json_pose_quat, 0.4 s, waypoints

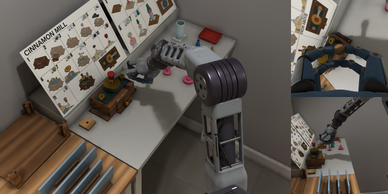R 853 -314 135, 57 -6 -82, -73 -48 -48, 20, tips 19 -18 130, 18 18 131, -18 7 126, -18 -7 126. Camera 252 534 1194, 36 -55 -75, -83 -55 1
{"arm": {"position": [0.853, -0.314, 0.135], "rotation": [0.129, -0.817, 0.492, -0.272], "gripper": 0.020, "thumb": [0.019, -0.018, 0.130], "index": [0.018, 0.018, 0.131], "middle": [-0.018, 0.007, 0.126], "ring": [-0.018, -0.007, 0.126]}}

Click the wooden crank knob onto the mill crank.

{"arm": {"position": [0.868, -0.316, 0.154], "rotation": [0.056, -0.917, 0.290, -0.269], "gripper": 0.006, "thumb": [0.018, -0.014, 0.129], "index": [0.018, 0.013, 0.128], "middle": [-0.018, 0.013, 0.129], "ring": [-0.018, -0.014, 0.129]}}
